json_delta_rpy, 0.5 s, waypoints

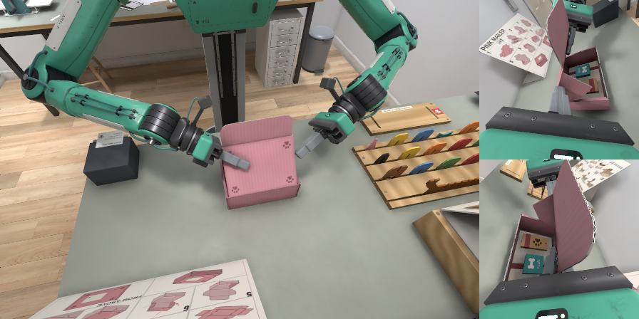R 568 -48 131, 35 82 -45, 78 1 62, 9. L 568 97 137, 36 -82 -44, -78 -1 -62, 0. Base. Camera 881 -108 579, -59 10 -80, 19 98 -2

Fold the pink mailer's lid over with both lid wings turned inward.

{"right": {"position": {"x": -0.9, "y": -0.6, "z": 0.6}, "rotation": {"roll": 0.3, "pitch": -0.1, "yaw": 0.0}, "grip": 0.00}, "left": {"position": {"x": -0.5, "y": -0.2, "z": -0.1}, "rotation": {"roll": 0.0, "pitch": 0.1, "yaw": 0.0}}}
